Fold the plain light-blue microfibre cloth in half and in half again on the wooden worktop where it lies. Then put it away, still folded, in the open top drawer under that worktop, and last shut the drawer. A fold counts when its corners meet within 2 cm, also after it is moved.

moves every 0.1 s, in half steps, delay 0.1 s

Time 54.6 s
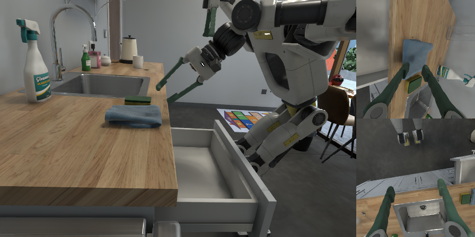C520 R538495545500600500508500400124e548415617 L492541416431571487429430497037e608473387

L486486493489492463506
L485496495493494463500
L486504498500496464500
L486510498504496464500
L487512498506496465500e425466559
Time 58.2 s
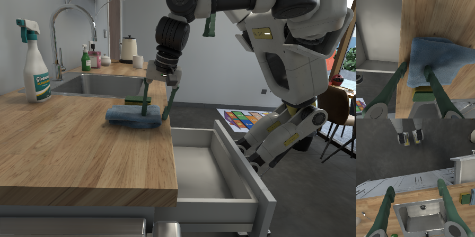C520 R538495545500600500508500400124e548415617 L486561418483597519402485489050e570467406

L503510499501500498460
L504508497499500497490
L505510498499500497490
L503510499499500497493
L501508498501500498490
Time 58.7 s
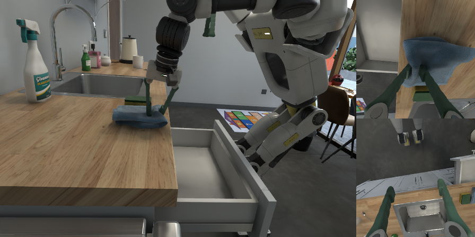C520 R538495545500600500508500400124e548415617 L486561418483597519402485489022e571467406

L501510498501500498490
L503510499499500497494
L503508499499500497493
L503510499501500498494
L504512497501500498495
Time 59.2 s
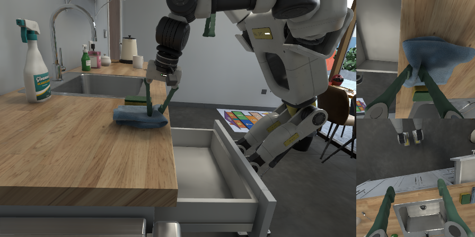C520 R538495545500600500508500400124e548415617 L486561418483597519402485489011e570467406

L504512497499500497494
L504514497499500497495e496496505
hold
hold
hold
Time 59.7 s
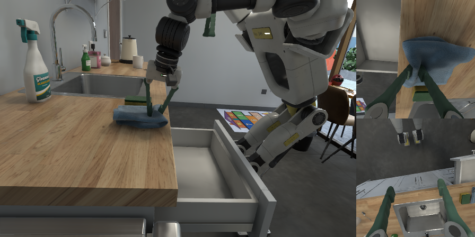C520 R538495545500600500508500400124e548415617 L486561418483597519402485489011e570466406

L504510497
L499488497
L495460497
L481430498500496500500
L472410498499490502500
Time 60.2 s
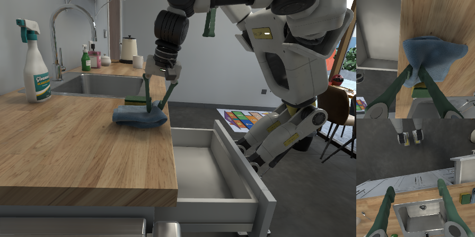C520 R538496545500600500508500400124e548415617 L485555418484597519402486489010e570465407

L465404499498484504500
L461408497498478504500
L465428499499472502500
L472448502503466499500
L479464503504462497500e487478523
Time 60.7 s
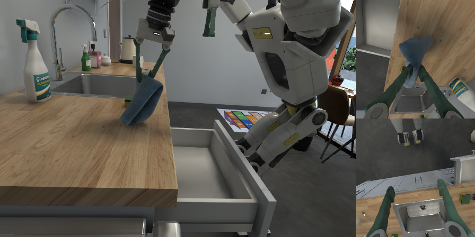C520 R538495545500600500508500400124e548415617 L476533417478596515406484470010e565455414

L482470505502460496500e491472522
L487476505502460496500e488482521
L487476505502462496500e488486521
L487478505504462495500e484490523
L487478505504462495500e484484528
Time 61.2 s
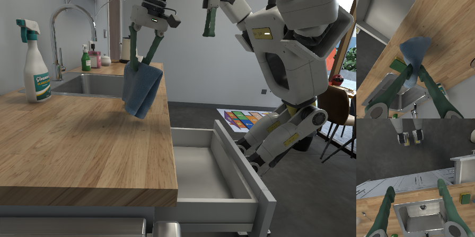C520 R538495545500600500508500400124e548415617 L471525419477597510422488438010e562449420

L487478505502462496500e483482530
L487478505502462496500e481488531
L487482505504462495500e483490532
L487486505506462496500e487492527
L488490503507462499500
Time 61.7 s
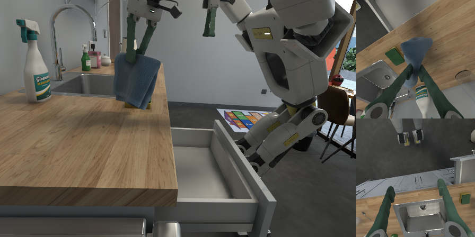C520 R538495545500600500508500400124e548415617 L468519420478597505449493414010e557446428

L490496502509464500500
L492500503512464499500e495502506
L490500502512464499500
L489500504511464501500
L490502502511462501500
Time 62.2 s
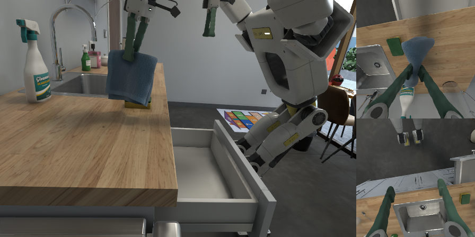C520 R538495545500600500508500400124e548415617 L465518421477597507480502402010e554446432

L493500501513462502500e503500495
L492500503513464500500
L492500503513464502500
L490502502511464501500
L490502502512464499500e500502500
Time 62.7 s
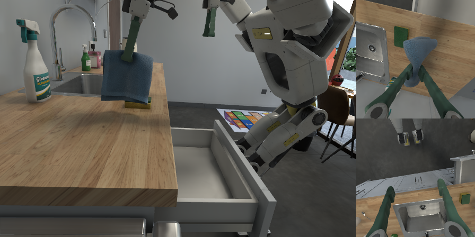C520 R538495545500600500508500400124e548415617 L463519421473596509514513402010e554448430

L490500502512464499500e503496499
L493498501509470500500e505498494
L495500502508478502500
L497502501504486500500
hold
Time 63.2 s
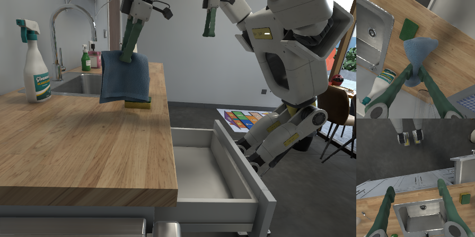C520 R538495545500600500508500400124e548415617 L461519422471595509539521410010e555448430

hold
hold
hold
hold
hold
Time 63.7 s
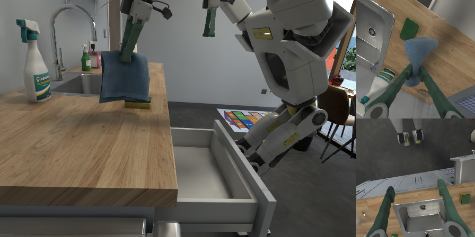C520 R538495545500600500508500400124e548415617 L461519422471595509540521411010e554448430

hold
hold
hold
hold
L501504498511500505500
L502506496522500510500
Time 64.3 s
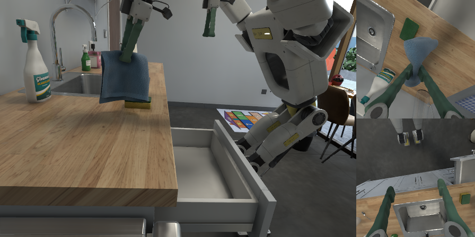C520 R538495545500600500508500400124e548415617 L460519422471595510540522411010e554448430

L503510495531498513500
L503510495535500515500
L501510494537500516500
L501510494536500517500
L505520489534500517500
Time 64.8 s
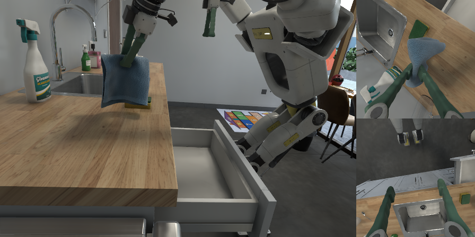C520 R538495545500600500508500400124e548415617 L461522421459584536536551422010e563456415

L510530480532500516500
L512540470523500511500
L512542470514500507500
L508526484507500503500
hold
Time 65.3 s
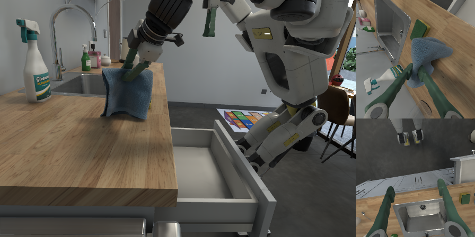C520 R538495545500600500508500400124e548415617 L464531414452571552530569434010e571470405

hold
hold
L500500500
hold
hold
L499500502502500501500
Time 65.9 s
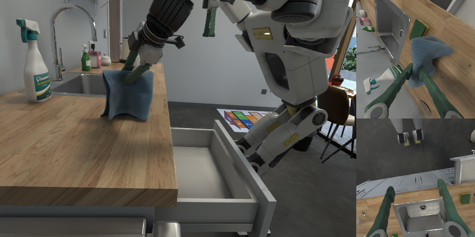C520 R538495545500600500508500400124e548415617 L464531414451570552530569434010e572471404

hold
L500500500
hold
hold
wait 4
L508500475502502501500
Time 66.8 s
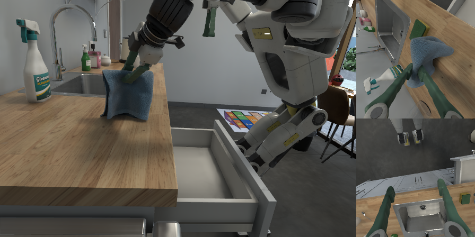C520 R538495545500600500508500400124e548415617 L464531414451570552530569434010e572471404

L515502450e495488506
L521508434499502502500e496490505
L523516429495500502500e490502506
L523524429493500501500e485510513
L521532433491502500500e483512512
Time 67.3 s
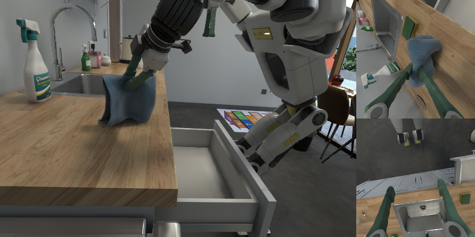C520 R538496545500600500508500400124e548415617 L469533400451570551528569433010e570469406

L520540436487502498500
L520548441486500498500
L518556444484500497500
L517560446484500497500
L514564453482500496500
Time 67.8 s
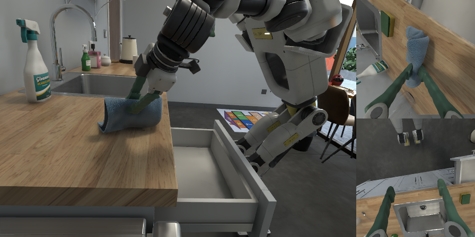C520 R538495545500600500508500400124e548415617 L474546383454577543529559425010e566475409

L512562457482500496500
L509548462488500497500
L508532470494500499524
L505514480
L502500486
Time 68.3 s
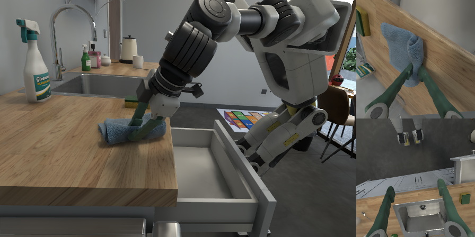C520 R538495545500600500508500400124e548415617 L477559374456582536530551419010e564484411

L503492488
L503490488
L503486484
L503482484
L505472485e505490494
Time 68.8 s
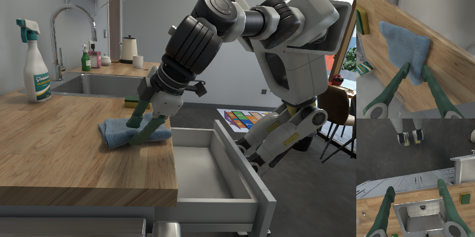C520 R538495545500600500508500400124e548415617 L478556370456582535530551419034e564486411

L504462487498500499504e512472488
L504462495493500497500e520438481
L505466504485500495509e518422486
L506466512478500491500e513422500
L505458518472500489505e506426505
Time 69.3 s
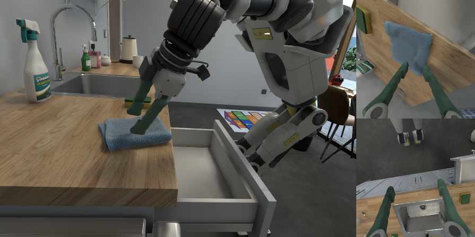C520 R538495545500600500508500400124e548415617 L480547368458586529531543415043e567474408

L499456520469500487500e500436513
L492456521470500488500e491452518
L488464516477500489500e479466525
L487476514482500491500e474484530
L489488508489500495500e481494522
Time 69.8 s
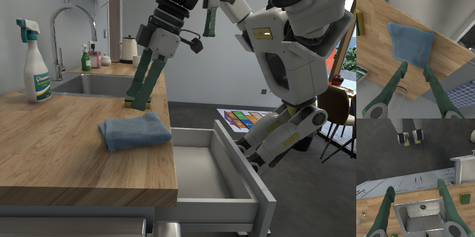C520 R538495545500600500508500400124e548415617 L478536373467594506534518408048e567459411

L496496503496500498503
L500498500500500500503
L502500501500500500503
hold
hold
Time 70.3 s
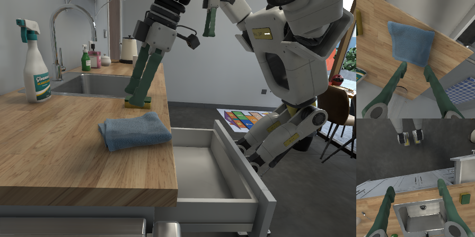C520 R538495545500600500508500400124e548415617 L477535374468595503534514407051e565458413

hold
hold
L498526490499496502500
L498554481499492502500e501538485
L499574475498490504500e508550479
L497576474498490504500e510546478
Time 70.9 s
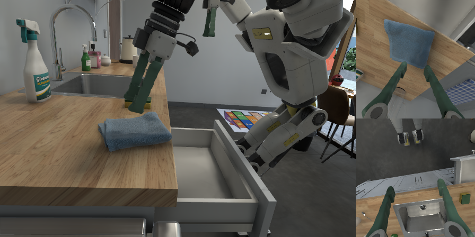C520 R538495545500600500508500400124e548415617 L477540372467594501537514408051e565462412

Re500498500 L497560483500492504500e510534483
L503542495
L496522498
L503530499
L498522499
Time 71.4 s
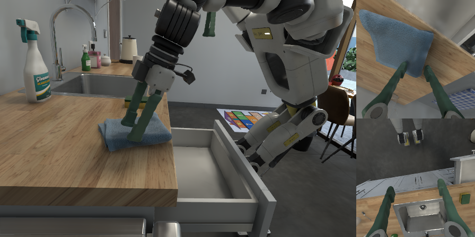C520 R538496545500600500508500400124e548415617 L477555369465594499542515410051e567471409

L500522500
L500520500
L500516500
L502512501
L502508501498500499460
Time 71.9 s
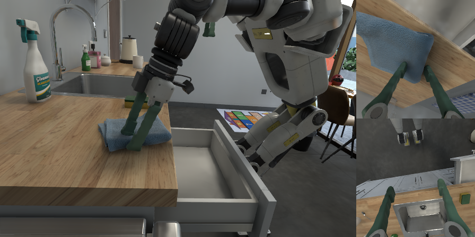C520 R538495545500600500508500400124e548415617 L477560368465594499541515410051e567474408

L500508500498500499460
L500510500501500498460
L501510498501500498490
L502512496498500499490
L503514495498500499490
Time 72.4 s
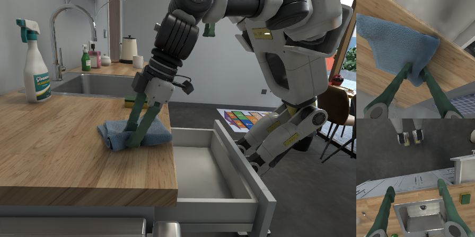C520 R538495545500600500508500400124e548415617 L476560369464593500541515410022e567474408

L500514500499500497490
L498514504499500497490
L501514498498500499490
L503514495498500499490
L502510496499500497490
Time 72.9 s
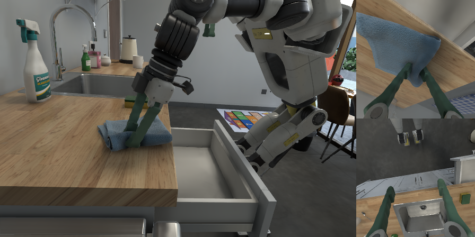C520 R538495545500600500508500400124e548415617 L476561369464593499541515410025e567474408

L500488500497500496490
L497460505498500499492
L492430516502498501492
L490412526505496503493
L484406537509494504495e504448506
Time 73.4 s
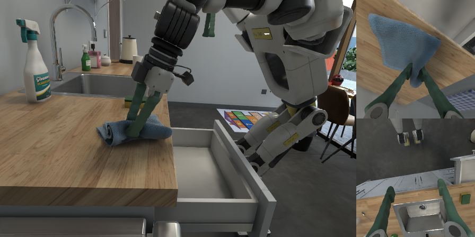C520 R538496545500600500508500400124e548415617 L476553370464593500542516411011e568469408

L481412544513492506495
L471426555514490507495
L463444567514490507500
L455458578514490507500
L454466582516488508500
